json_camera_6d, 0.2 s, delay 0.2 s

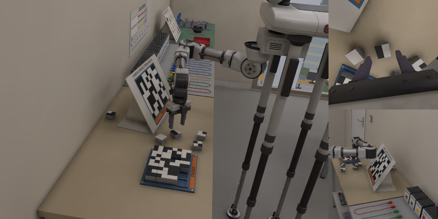R 60 70 1472, -7 88 47, 80 -23 55, 60. Base. Camera 818, 7 -88 -47
{"arm": {"position": [0.060, 0.070, 1.472], "rotation": [-0.596, -0.418, 0.686, 0.800, -0.232, 0.554], "gripper": 0.060}, "base": [0.000, 0.000, 0.000]}

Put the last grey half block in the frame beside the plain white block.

{"arm": {"position": [0.057, 0.099, 1.487], "rotation": [-0.596, -0.418, 0.686, 0.800, -0.232, 0.554], "gripper": 0.060}, "base": [0.000, 0.000, 0.000]}
